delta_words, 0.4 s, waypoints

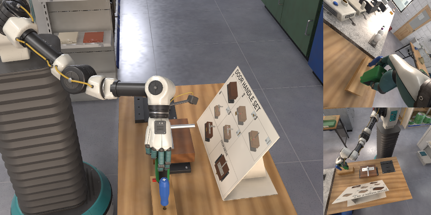R -9 816 821, -7 100 -1, 6 -1 -100, 36, tips 14 19 124, 23 70 125, 6 71 125, -10 43 56, -22 42 51. Base. Camera 1010, -1 60 80, 100 1 0

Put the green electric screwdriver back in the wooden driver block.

R left 1 up 1 away 2 tipaway 0 close 15t502529492i499487497m500486495r500499500l501499501
